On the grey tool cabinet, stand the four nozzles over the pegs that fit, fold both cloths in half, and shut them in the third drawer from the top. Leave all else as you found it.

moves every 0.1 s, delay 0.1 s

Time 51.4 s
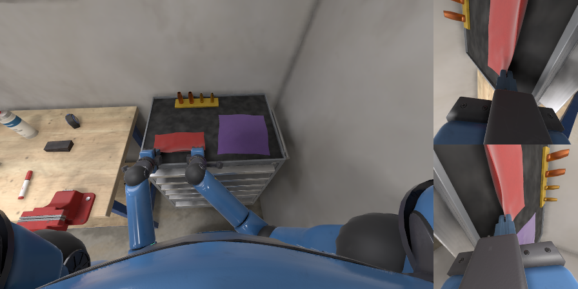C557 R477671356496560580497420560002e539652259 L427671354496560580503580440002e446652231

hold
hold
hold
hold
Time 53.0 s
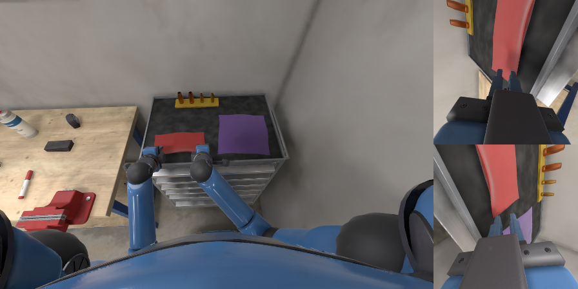C557 R488663355497568574498426568024e542653260 L438663353497568573502574432017e443653237

R547500517487501500505 L549500520487502500512
R546500518487502500500 L549500519487502499500
R546499517488502499504 L549500518487501499505
R546498515488501499500 L549499517488501499500
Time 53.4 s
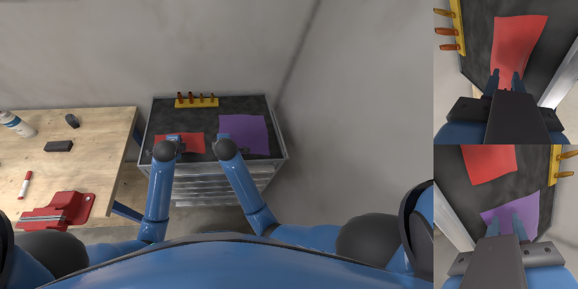C557 R508663362498581559499441581033e543652264 L460663361498581559502559419034e445652257

R546499515488501500505 L549498517488502500504
R547500515487502500500 L549499518487502500500
R547500516487502499505 L549499518487502499505
R546499516488501499500 L548499518487502499500
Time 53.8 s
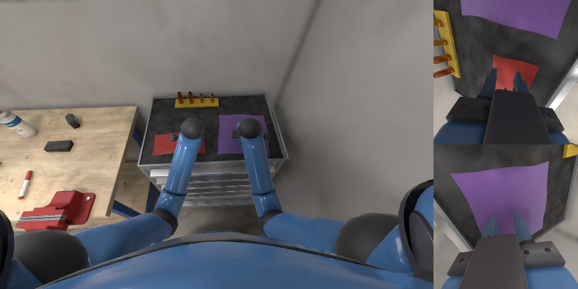C557 R529663369499591542500458591043e544649277 L482663369499591542500542409043e456646278

R545498515488501499504 L548499517488502500504
R545498515487502499500 L548498516488501500500
R541498514489502500503 L543498514489501499503
R533498510491501500500 L535498512491501499500
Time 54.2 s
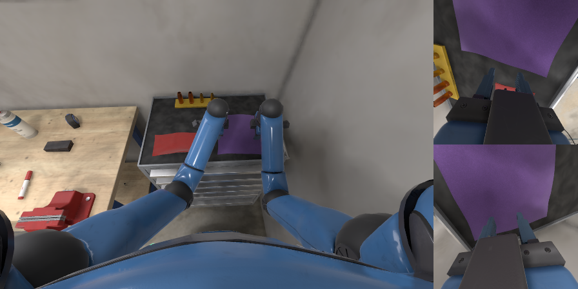C557 R547662375500596526502474596050e548645288 L501662375499596527498527404050e466637292

R521498506494500499500 L522498508494501499500
R509499503 L508498503
hold
hold
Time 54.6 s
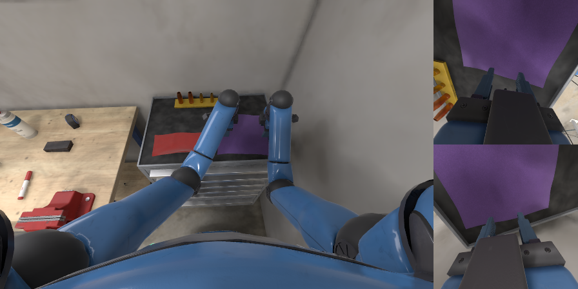C557 R554662377500598519502481598050e552641295 L508662378500598519497519402050e472629300

hold
L501500500
R500500500
hold
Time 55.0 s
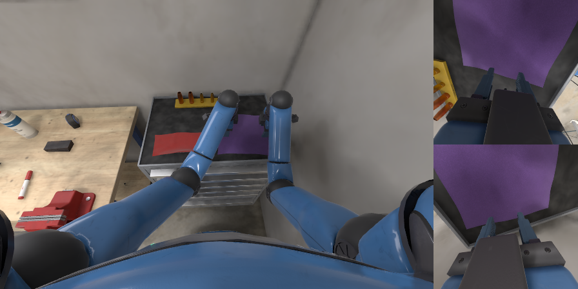C557 R554662377501598520502480598050e552641295 L508662378501598520497520402050e472629300

R500501500499500500500 L499501501499500500500
R500508503495501500500 L497508504495500500500
R501516507490501500500 L495517507491500501500
R502522509488500501500 L493523509488500501500
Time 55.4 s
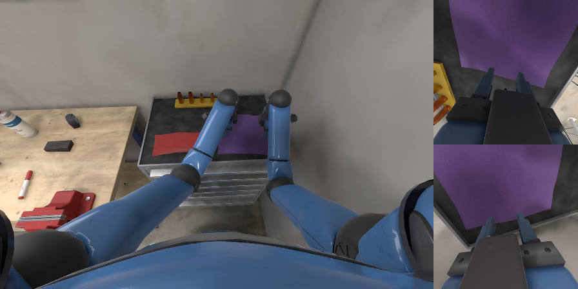C557 R555666379501599512503488599050e552639299 L508666380500599512497512401050e472626304

R502523509489500501500 L494524510488500500500
R502520505493501500500 L496519506493500500500
R501514501497500500487 L498513501497500500487
R500506498500500500500 L499506498
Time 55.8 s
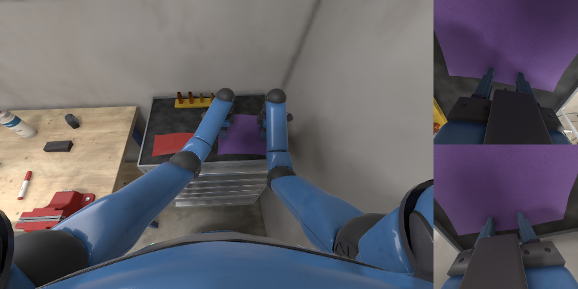C557 R555674381500600500503500600050e552635304 L506674383500600500497500400050e472619310

R500504498500500500490 L500504498500500500490
R500503500500500500500 L500504500500500500490
L500503502500500500490
R500502501500500500490 L500503501500500500490
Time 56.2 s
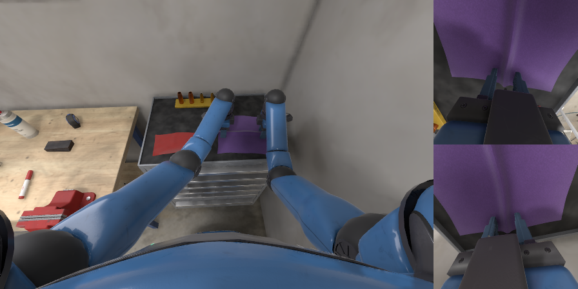C557 R555674382500600500503500600040e552635305 L506674383500600500497500400040e473619311

R500502500500500500490 L500502500500500500490
R500502501500500500490 L500502500500500500490
R500502501500500500490 L500502501500500500490
L500502501500500500490
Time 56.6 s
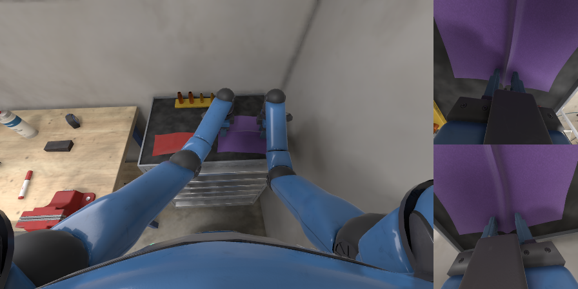C557 R555674382500600500503500600030e552635305 L506674383500600500497500400029e473618311

R500502500500500501490 L500502501500500500490
R500502500500500501490 L500502500500500500491
R500502500500500500490 L500502500500500500490
L500502500500500500490
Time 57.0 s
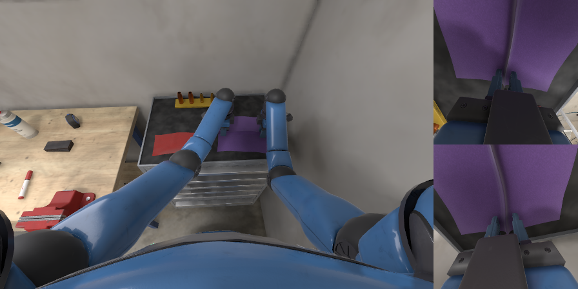C557 R555674382500600500503500600028e552635305 L506674383500600500497500400019e473618311

R500500500500500500490 L500501500500500500494
R500495500500500500490 L500495500
R500489500500500500495 L500490499
R500490499501500500490 L500491499
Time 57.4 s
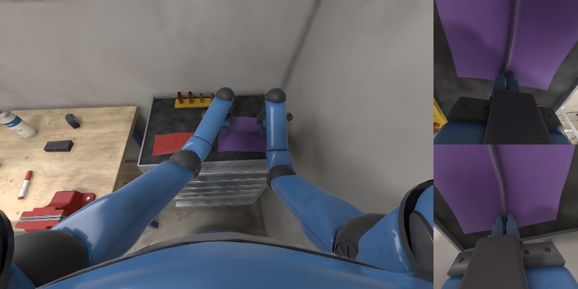C557 R555672381500600500504500600003e552635304 L506672382499600500497500400008e472619310

L500496499500500500491
hold
R500500500
hold
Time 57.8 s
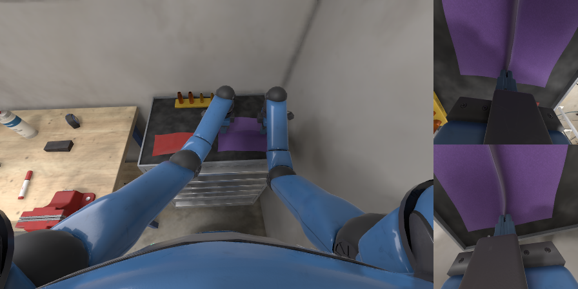C557 R555671381500600501504499600002e552635305 L506671383499600500497500400002e473619310

hold
hold
hold
R500488503504499500500 L500488503505500500500
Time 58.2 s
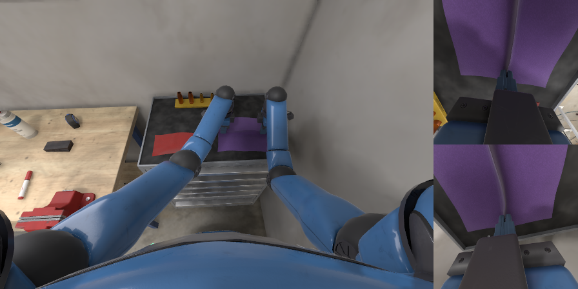C557 R555671381500600501504499600002e552635304 L506671382499600500497500400002e472618310

R500475508510499500500 L500475507511500499500
R500466511514500500500 L500466510514499499500
R500461515515499500500 L500461513515499500500
R499458522515497500500 L499458518515498500500
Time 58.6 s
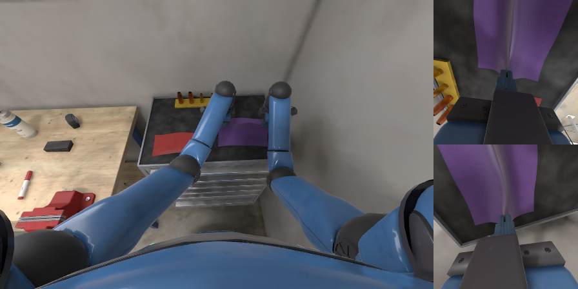C557 R555657386500598519502481598002e552636304 L506657387500598519498519402002e472622307

R499460527514496500500 L498460521515496500500
R499466526514496500500 L498466519515495500500
R499477518515496500500 L499476511515496501500
R499500497513497501500 L500501492512497501500
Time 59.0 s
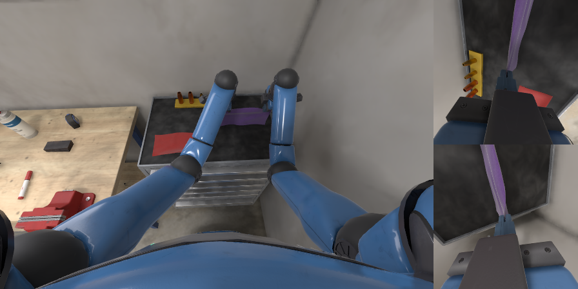C557 R555643396499593537497463593002e553633307 L505643394499592538503538408002e473622307

R501522475510499501500 L501523474510499500500
R502530466508500500500 L502530466508500500500
R501529466507500500500 L502529466507500501500
R501527468506500500500 L501528468506500501500
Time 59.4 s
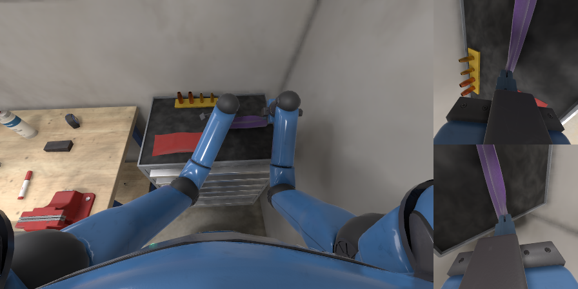C557 R555652386497586551496449586002e553643292 L506652384498586551504551414002e470634294

R501527470505500500500 L501527470505500500500
R501526471505500501500 L502526471505500500500
R502524471506500501500 L502524471506500501500
R502519473509500500500 L501520473508500501500
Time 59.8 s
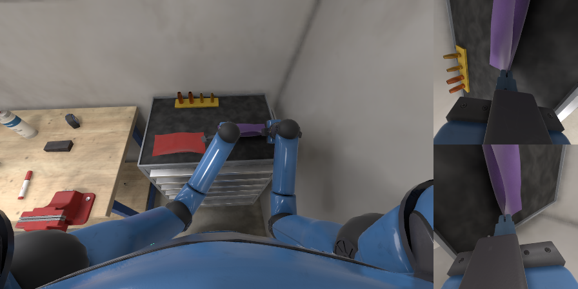C557 R556665371496581559496441581002e552652265 L506665368497580559504559420002e464646273

R501515477511500500500 L501515477511500500500
R500511481513500501500 L501511482513500500500
R500508484515500501500 L500508485514500501500
R501505488513500500500 L501505488513500501500
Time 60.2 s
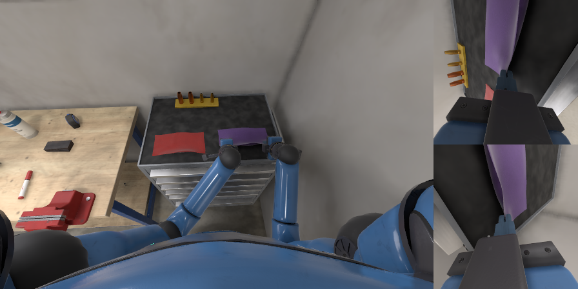C557 R556670363496568573497427568002e550653244 L507670360496568573503573432002e457651260

R501504491510500500500 L501504490511500500500
R501502495506500501500 L500502495506500500500
R500501498 L500500499
hold
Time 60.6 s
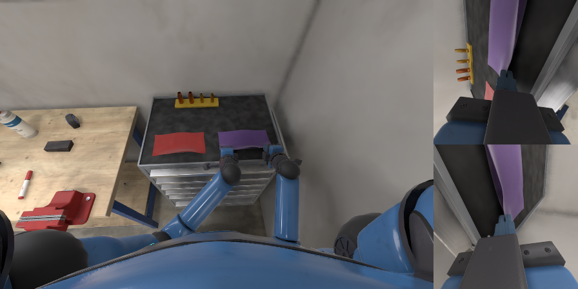C557 R556671360495560579497420560002e548652236 L507671358496560580503580440002e453652256

hold
hold
hold
R500499500500500500514 L500500499500500500514
